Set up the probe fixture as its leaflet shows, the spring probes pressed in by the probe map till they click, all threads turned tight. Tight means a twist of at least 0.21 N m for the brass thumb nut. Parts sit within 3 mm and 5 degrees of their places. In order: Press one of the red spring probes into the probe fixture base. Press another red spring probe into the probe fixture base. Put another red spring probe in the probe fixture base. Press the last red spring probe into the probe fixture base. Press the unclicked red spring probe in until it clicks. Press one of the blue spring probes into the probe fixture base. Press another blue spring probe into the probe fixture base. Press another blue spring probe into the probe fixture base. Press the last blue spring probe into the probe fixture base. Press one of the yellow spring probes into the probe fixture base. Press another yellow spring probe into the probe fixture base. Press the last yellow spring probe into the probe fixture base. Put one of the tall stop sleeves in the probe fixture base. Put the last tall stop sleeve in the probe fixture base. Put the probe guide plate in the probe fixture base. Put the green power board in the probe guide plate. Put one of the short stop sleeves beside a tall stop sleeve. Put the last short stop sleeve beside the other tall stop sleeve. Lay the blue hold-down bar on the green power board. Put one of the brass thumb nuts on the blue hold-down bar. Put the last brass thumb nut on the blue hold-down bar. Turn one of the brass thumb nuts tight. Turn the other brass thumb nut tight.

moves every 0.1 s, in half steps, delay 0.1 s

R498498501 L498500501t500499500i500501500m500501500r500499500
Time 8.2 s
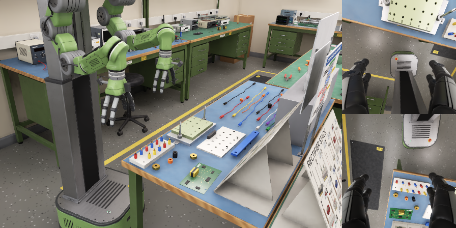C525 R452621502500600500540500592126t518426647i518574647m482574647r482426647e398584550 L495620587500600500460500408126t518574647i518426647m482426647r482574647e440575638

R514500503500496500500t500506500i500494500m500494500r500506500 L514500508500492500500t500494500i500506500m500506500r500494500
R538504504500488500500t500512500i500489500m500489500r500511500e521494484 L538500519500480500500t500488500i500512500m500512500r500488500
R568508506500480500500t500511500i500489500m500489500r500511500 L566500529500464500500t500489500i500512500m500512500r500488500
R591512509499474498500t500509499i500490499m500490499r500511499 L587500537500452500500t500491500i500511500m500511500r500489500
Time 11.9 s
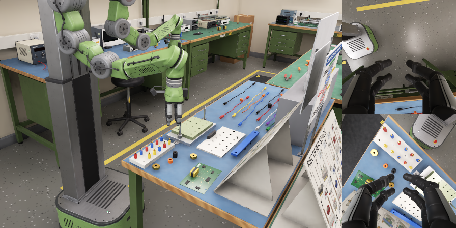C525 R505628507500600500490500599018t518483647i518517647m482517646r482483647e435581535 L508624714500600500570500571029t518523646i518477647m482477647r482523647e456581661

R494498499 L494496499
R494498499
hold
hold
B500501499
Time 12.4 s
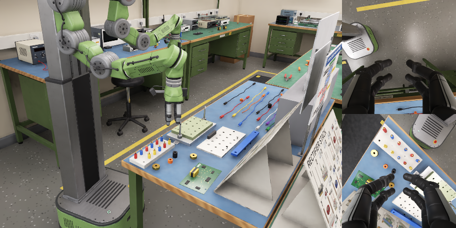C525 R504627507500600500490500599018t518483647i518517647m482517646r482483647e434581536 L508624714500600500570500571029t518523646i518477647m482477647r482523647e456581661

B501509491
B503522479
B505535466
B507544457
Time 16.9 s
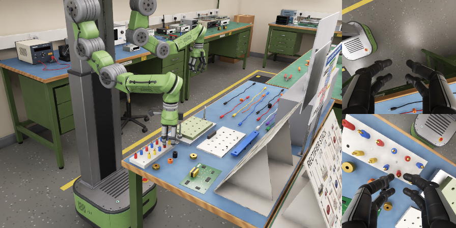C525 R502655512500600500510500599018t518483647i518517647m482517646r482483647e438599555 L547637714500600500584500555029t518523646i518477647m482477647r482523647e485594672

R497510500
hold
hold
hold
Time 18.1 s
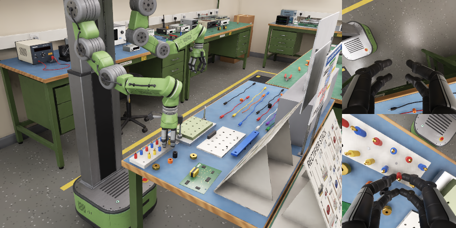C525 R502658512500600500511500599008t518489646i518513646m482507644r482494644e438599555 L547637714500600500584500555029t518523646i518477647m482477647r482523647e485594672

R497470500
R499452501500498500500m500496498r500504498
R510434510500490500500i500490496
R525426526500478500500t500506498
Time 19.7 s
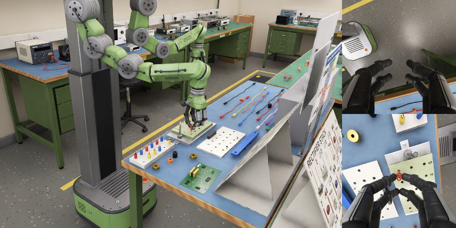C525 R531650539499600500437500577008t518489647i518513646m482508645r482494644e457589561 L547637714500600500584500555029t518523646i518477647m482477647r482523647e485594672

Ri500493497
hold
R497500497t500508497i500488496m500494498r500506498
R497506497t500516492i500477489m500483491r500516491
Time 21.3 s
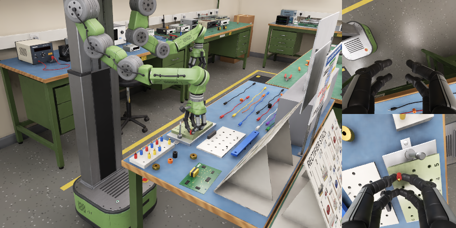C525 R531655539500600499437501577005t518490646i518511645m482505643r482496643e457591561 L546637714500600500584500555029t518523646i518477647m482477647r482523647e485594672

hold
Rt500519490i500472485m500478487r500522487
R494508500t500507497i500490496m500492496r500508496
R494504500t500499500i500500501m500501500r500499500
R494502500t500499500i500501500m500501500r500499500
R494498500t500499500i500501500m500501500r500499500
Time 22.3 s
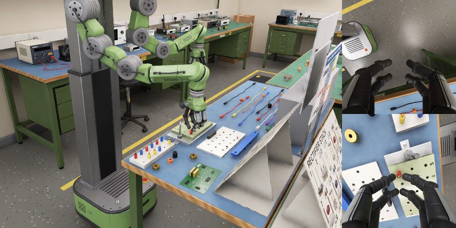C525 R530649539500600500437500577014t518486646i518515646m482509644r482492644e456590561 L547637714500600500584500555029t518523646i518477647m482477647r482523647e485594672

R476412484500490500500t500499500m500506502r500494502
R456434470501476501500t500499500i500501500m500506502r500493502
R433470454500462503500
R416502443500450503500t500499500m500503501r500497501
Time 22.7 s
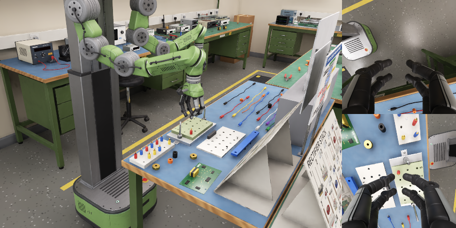C525 R524633535501600500429501570016t518484646i518516646m482514646r482486646e453586560 L547637714500600500584500555029t518523646i518477647m482477647r482523647e485594672

R407520437500446503500
R409524435501446501500r500499500
R407526437499446501500r500499500
R407526437499446501500
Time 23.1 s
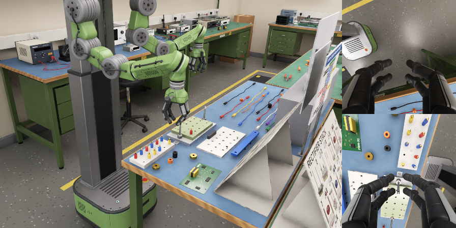C525 R506637522501600501408500538018t518483646i518517646m482516647r482484646e441589558 L546637714500600500584500555029t518523646i518477647m482477647r482523647e485594672

R407524437499446501500
R407526437499446501500
R409526438499446501500e456498498 Le500502500
R409526438500446500500
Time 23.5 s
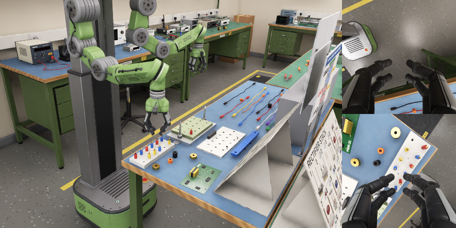C525 R487642509501600500400501500018t518483646i518517646m482516647r482483646e429591558 L546637714500600500584500555029t518523646i518477647m482477647r482523647e485594673

R409526438500446500500
R414530441499450501500
R440542458499466501500
R466558480499482501500
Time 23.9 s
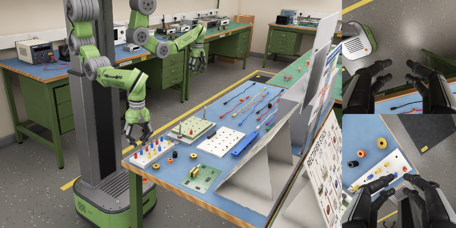C525 R469648497501600500407501464018t518483646i518517646m482516647r482483646e421591557 L546637714500600500584500555029t518523646i518477647m482477647r482523647e485594673

R487554493499492501500
R497538497
R500520500
hold
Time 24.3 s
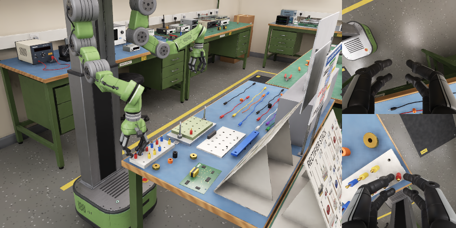C525 R467658495500600500409500459018t518483646i518517646m482516647r482483646e420594556 L547637714500600500584500555029t518523646i518477647m482477647r482523647e485594673

hold
hold
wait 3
R500500500
hold
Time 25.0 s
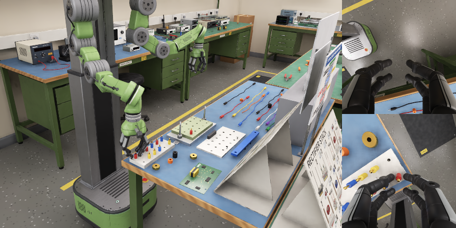C525 R467659495500600500409500459018t518483646i518517646m482516647r482483646e420594556 L546637714500600500584500555029t518523646i518477647m482477647r482523647e485594673

hold
hold
R496498501t500504500i500496500m500495500r500504500
R494496503
Rt500504500i500496500r500505500
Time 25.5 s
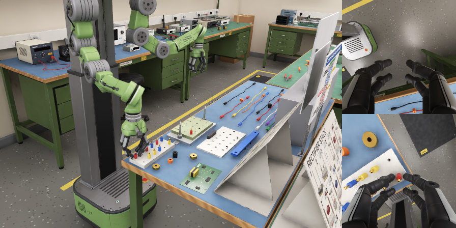C525 R467659495500600500409500459015t518485646i518516646m482515647r482485646e420594556 L546637714500600500584500555029t518523646i518477647m482477647r482523647e485594673

Rt500501500i500499500m500498499r500502500
Rt500505498i500492497m500491497r500508497
Rt500510496i500485494m500485494r500514494
R499494501t500512495i500482492m500484492r500516492
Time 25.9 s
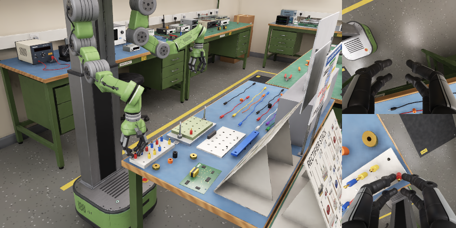C525 R467658495500600500409500459009t518488646i518513646m482508645r482491645e420594557 L546637714500600500584500555029t518523646i518477647m482477647r482523647e485594673

R499486501i500484493m500488494r500512494
R497472500t500512495i500484493
R499456501t500511495
R510436513r500511495
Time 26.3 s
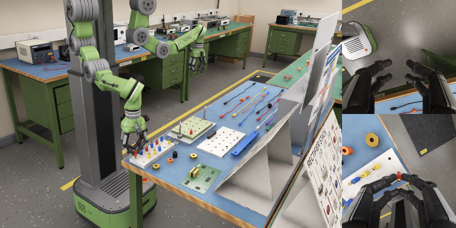C525 R467654496500600500409500459007t518489646i518512646m482505644r482494644e420594557 L546637714500600500584500555029t518523646i518477647m482477647r482523647e485594673

R525426529
R548440549
R564464569
R573478577
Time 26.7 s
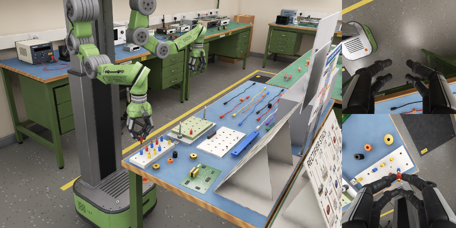C525 R474642503500600500409500459007t518489646i518512646m482505644r482494644e421589558 L546637714500600500584500555029t518523646i518477647m482477647r482523647e485594673

R573480577
R573482577
R573480577
R571480576
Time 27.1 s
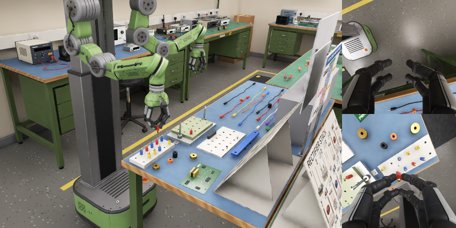C525 R490638519499600499409499459007t518489646i518512646m482505644r482494644e426588562 L547637714500600500584500555029t518523646i518477647m482477647r482523647e485594673

R571480576t500510496i500485494m500490496r500510496
R573480577
R573480577
R571480576i500486494
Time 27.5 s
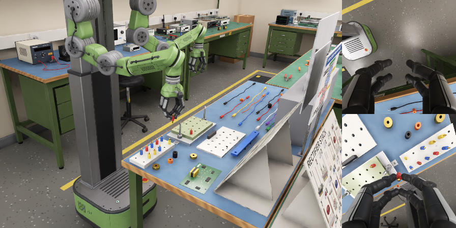C525 R503634533499600499409499459007t518489646i518512646m482505644r482494644e434586564 L546637714500600500584500555029t518523646i518477647m482477647r482523647e485594672

R570486574t500509496i500487495m500492496r500509496
R563512567i500488495m500493496r500508496
R552542556t500508497i500489496m500494497r500507497
R531570534t500507497r500506497
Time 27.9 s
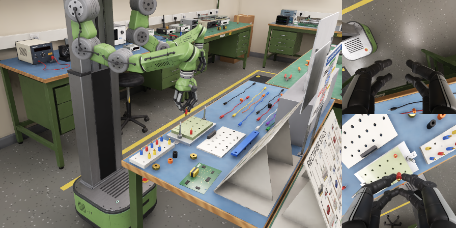C525 R520634550499600500409499459007t518489646i518512646m482505644r482493644e445584567 L547637714500600500584500555029t518523646i518477647m482477647r482523647e485594672

R510580513
R497568500i500489496
R494544497
R497522497
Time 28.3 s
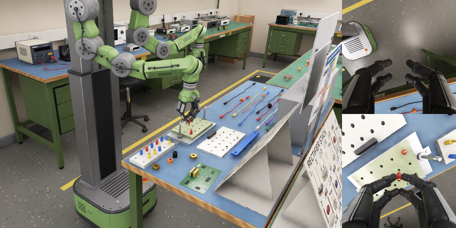C525 R523649554499600500409499459008t518489646i518512646m482505644r482493644e448590568 L547637714500600500584500555029t518523646i518477647m482477647r482523647e485594672

hold
Rr500506498
hold
hold
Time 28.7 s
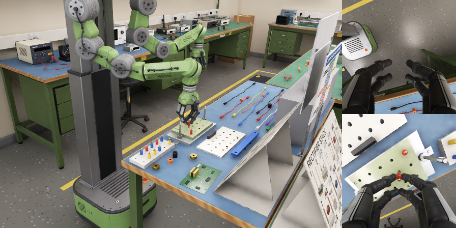C525 R523651553500600500409500459008t518489646i518512646m482505644r482493644e447591568 L546637714500600500584500555029t518523646i518477647m482477647r482523647e485594673

hold
R496498499
R496498499i500490496m500495498r500505498
R496498499
hold
Rt500506498
Rm500495498
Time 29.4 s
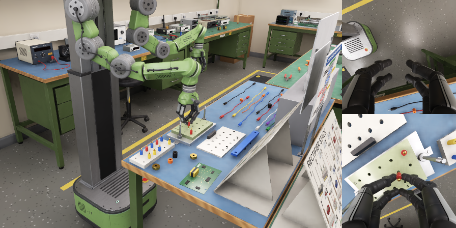C525 R523650553500600500409500459008t518489646i518512646m482506644r482493645e447591568 L547637714500600500584500555029t518523646i518477647m482477647r482523647e485594672

R497500500t500513494i500482491m500487493r500514493
R497504500t500522488i500470483m500475485r500525485
R499508499t500525485i500465478m500470480r500530480
R499510499t500525486m500470480
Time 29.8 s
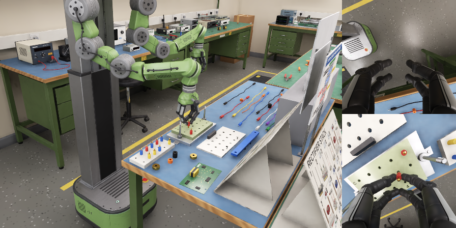C525 R523651553500600500409500459006t518489646i518511646m482505644r482494644e447591568 L547637714500600500584500555029t518523646i518477647m482477647r482523647e485594672

R499510499
R499508499
R499508499
R497512500
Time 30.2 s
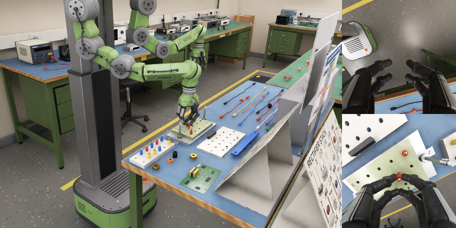C525 R523653553500600500409500459006t518490645i518511646m482504644r482494644e447591568 L546637714500600500584500555029t518523646i518477647m482477647r482523647e485594672

R494516500
R494520500
R493520501
hold
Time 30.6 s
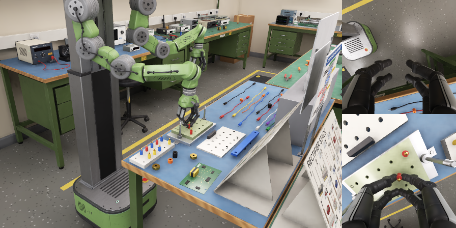C525 R523654553501600500409500459005t518490645i518511645m482504644r482494644e447592568 L546637714500600500584500555029t518523646i518477647m482477647r482523647e485594672

hold
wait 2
R494506500t500513494i500481491m500484491r500516491
R494504500t500501500i500499500m500499500r500501500
R494502500t500499500i500501500m500501500r500499500
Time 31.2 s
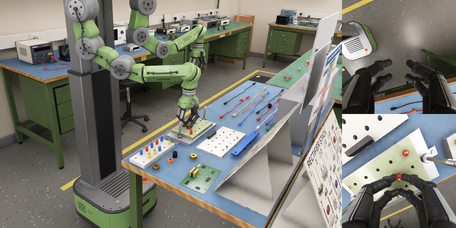C525 R523655553501600499409500459006t518490645i518512645m482504644r482494644e447592568 L546637714500600500584500555029t518523646i518477647m482477647r482523647e485594672

R494496500t500499500i500501500m500501500r500499500
R494480500t500498500i500501500m500501500r500499500
R496458499t500498500i500502500m500502500r500498500
R494430497t500498499
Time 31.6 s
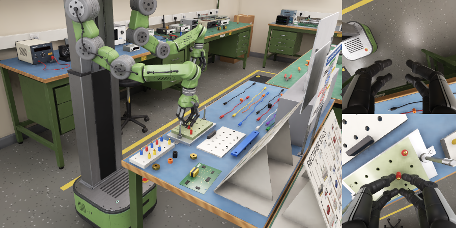C525 R523653553500600500409500459011t518486646i518514646m482507645r482492645e447592568 L547637714500600500584500555029t518523646i518477647m482477647r482523647e485594672

R487416493m500506500r500495500
R466426474t500499500i500501500m500507501r500494501
R444450454t500499501i500501501m500507502r500494502
R427478440t500499501i500501501m500505502
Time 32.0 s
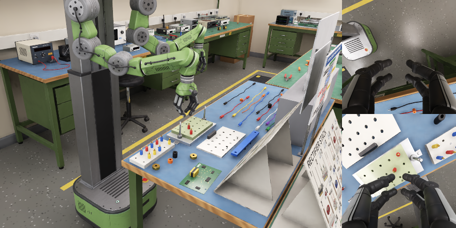C525 R520639551501600500409501459015t518485645i518515646m482511645r482488645e445588568 L546637714500600500584500555029t518523646i518477647m482477647r482523647e485594672

R420496433i500501501r500497501
R417506430t500499500i500501500m500502500
R419508431
R417512433m500501500
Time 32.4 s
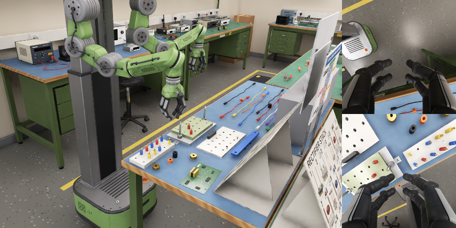C525 R503637536501600500409501459017t518483646i518517647m482516646r482483647e434589565 L546637714500600500584500555029t518523646i518477647m482477647r482523647e485594673

R421520437
R437546450
R457572464
R476580481
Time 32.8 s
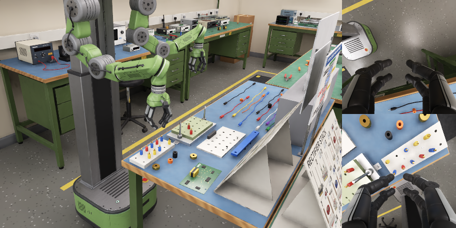C525 R489644524500600500409501459018t518483646i518517647m482517646r482483647e425591565 L546637714500600500584500555029t518523646i518477647m482477647r482523647e485594673

R490570493
R497552500
R499536501
R499516501
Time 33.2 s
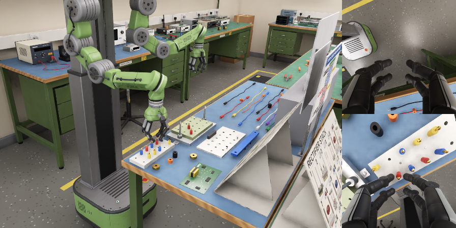C525 R487657523500600500409500459018t518483646i518517647m482517646r482483647e423597565 L547637714500600500584500555029t518523646i518477647m482477647r482523647e485594673

R497504500
hold
hold
R497500500t500502500i500497500m500498500r500503500
R497500500500498500500t500504500i500495500m500495500r500505500
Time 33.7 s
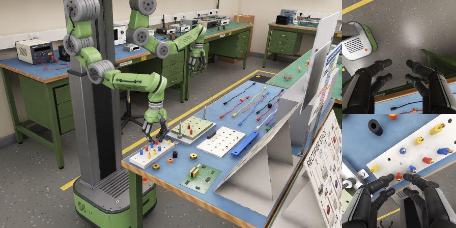C525 R487658523500600500409500459018t518483646i518517647m482517646r482483647e423598565 L546637714500600500584500555029t518523646i518477647m482477647r482523647e485594673

Ri500495500
R497500500500502500500i500499500m500498500r500501500
Rt500504499i500493498m500494498r500506498
R497498500t500508497i500487495m500488495r500512495
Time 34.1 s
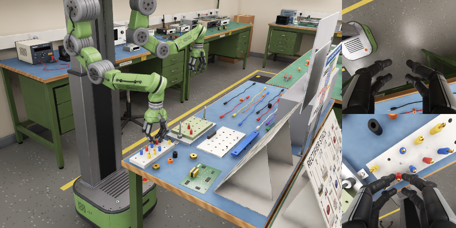C525 R487659523500600500409500459011t518486646i518513647m482513646r482487647e423598565 L546637714500600500584500555029t518523646i518477647m482477647r482523647e485594673

R497494500t500512495i500481492m500483492r500518492
R497486500i500483492r500513494
R499472499t500513495i500483492r500512495
R501456501t500512495m500489495r500511495
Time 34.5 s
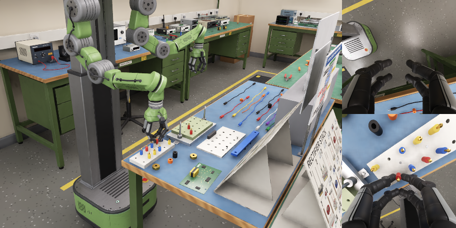C525 R487657523500600500409500460007t518488646i518511646m482506644r482494644e422597565 L547637714500600500584500555029t518523646i518477647m482477647r482523647e485594673

R511440517i500484493
R525434537t500511495i500485493m500490496r500510495
R545458560t500510496i500486494m500491496r500509496
R559488577m500492496r500508496
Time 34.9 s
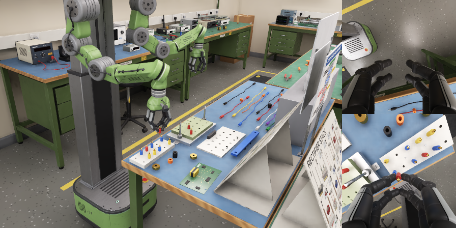C525 R491645528500600499409500460007t518488646i518511646m482506644r482495644e424594566 L546637714500600500584500555029t518523646i518477647m482477647r482523647e485594673

R564504585t500509497i500487495m500492497r500507497e532494513 Le500502500
R567506586i500488495m500493497
R566506587r500506497
R566506587t500507497i500489496m500495498r500505498
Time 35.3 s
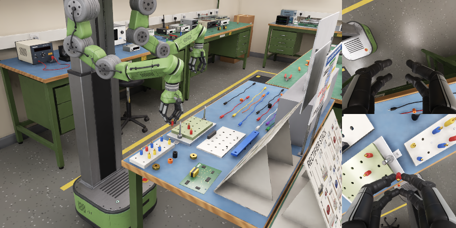C525 R505646546499600499409499460007t518488647i518511646m482506644r482494644e431592568 L547637714500600500584500555029t518523646i518477647m482477647r482523647e485594673

R566506587t500506497i500491496m500497498r500503498
R564506585t500505497i500493497m500498499r500502499
R561506583t500505498m500499500
R554506573t500507498i500491497m500496499r500504499
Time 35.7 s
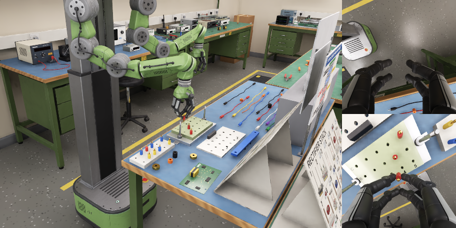C525 R517647562499600499409499459008t518488646i518511646m482507644r482494644e442591572 L546637714500600500584500555029t518523646i518477647m482477647r482523647e485594672

R536514548t500510496i500486494m500491496r500509496
R518520524i500485494
R504516507t500509496i500487495m500493497r500507497
Rt500507497i500489496m500495498r500505498
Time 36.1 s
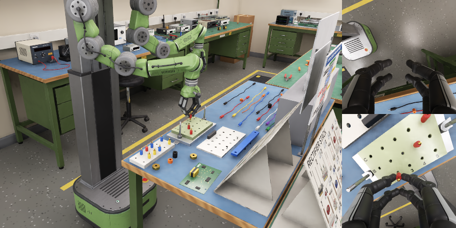C525 R526651573499600500409499459007t518488646i518511647m482506644r482494644e449590575 L547637714500600500584500555029t518523646i518477647m482477647r482523647e485594672

Rt500506497i500490496m500496498r500504498
R497498500t500506498i500491497m500497499r500503499
Rt500505498
Rt500506497i500491496
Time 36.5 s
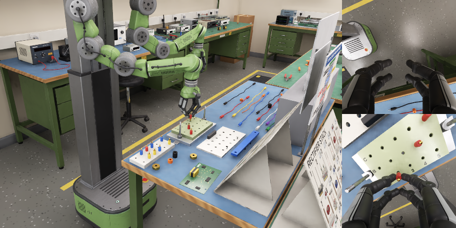C525 R526651573500600500409500460008t518488646i518512647m482507644r482494644e449591575 L546637714500600500584500555029t518523646i518477647m482477647r482523647e485594672

hold
R499498501t500505498i500492497m500497499r500503499
Rt500507497i500491496m500496498r500505498
Rt500509497i500488495m500493497r500507497
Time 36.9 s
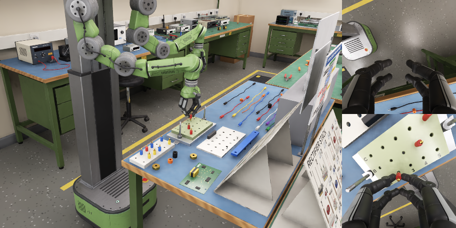C525 R526651573500600500409500459008t518488646i518511646m482507645r482494645e449591575 L547637714500600500584500555029t518523646i518477647m482477647r482523647e485594672

hold
Rm500492497r500507497
R497500497t500515493i500478490m500484492r500516492
R496502496t500523487i500467480m500473483r500527483
